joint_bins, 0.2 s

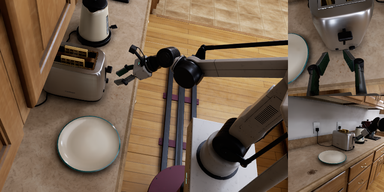R joints 31 -5 131 28 54 -42, 524 -188 145, 70 2 -71, 3 -100 0, 36. Torso joints 287. Camera 466 615 1130, -5 -60 -80, -98 -13 16

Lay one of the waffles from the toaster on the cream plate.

124 121 104 126 126 132 73 128
